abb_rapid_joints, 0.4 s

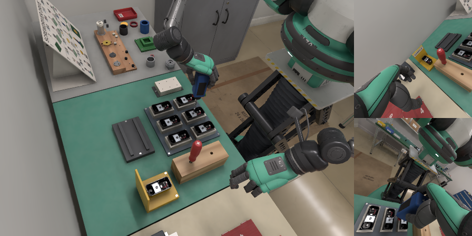R joints 86 41 -95 91 128 -97 -111, 373 -129 1005, -14 6 -99, -93 33 15, 36, tips 13 20 124, 21 70 125, 4 71 125, -13 69 122, -28 67 109. L joints 111 80 -121 129 60 -48 46, 444 237 1011, -1 -3 -100, -97 26 0, 54, tips 15 -12 124, 23 -81 125, 6 -81 126, -10 -40 66, -21 -40 60. Torso joints 344. Base. Camera 775 337 1584, -35 -49 -80, -89 45 11
T_ROB_R: MoveAbsJ [86.2,41.2,-95.0,91.2,127.7,-97.1,-110.8], vmax, fine, tool0;
T_ROB_R: g_MoveTo 36.0;
T_ROB_R: Set_thumb [13.4,19.9,124.2];
T_ROB_R: Set_index [21.0,70.3,125.3];
T_ROB_R: Set_middle [4.3,71.4,125.1];
T_ROB_R: Set_ring [-12.5,68.7,121.9];
T_ROB_R: Set_little [-27.6,67.2,109.3];
T_ROB_L: MoveAbsJ [110.8,80.1,-120.6,128.8,59.5,-48.0,45.5], vmax, fine, tool0;
T_ROB_L: g_MoveTo 53.8;
T_ROB_L: Set_thumb [15.1,-12.2,124.3];
T_ROB_L: Set_index [23.5,-80.9,125.1];
T_ROB_L: Set_middle [6.1,-81.1,125.5];
T_ROB_L: Set_ring [-9.8,-39.9,66.1];
T_ROB_L: Set_little [-21.0,-39.5,59.5];
Set_torso [344.4];
Set_base [0.0,0.0,0.0];

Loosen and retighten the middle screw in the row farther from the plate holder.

T_ROB_R: MoveAbsJ [85.0,40.9,-95.2,90.6,126.7,-96.4,-111.6], vmax, fine, tool0;
T_ROB_R: g_MoveTo 20.4;
T_ROB_R: Set_thumb [17.5,62.9,107.1];
T_ROB_R: Set_index [20.6,47.1,118.2];
T_ROB_R: Set_middle [4.9,58.1,121.1];
T_ROB_R: Set_ring [-11.5,60.8,119.7];
T_ROB_R: Set_little [-27.5,67.1,109.3];
T_ROB_L: g_MoveTo 53.9;
T_ROB_L: Set_thumb [15.1,-11.7,124.3];
T_ROB_L: Set_index [23.5,-81.1,125.1];
T_ROB_L: Set_little [-20.7,-39.5,59.6];
Set_base [-0.1,-0.1,0.0];
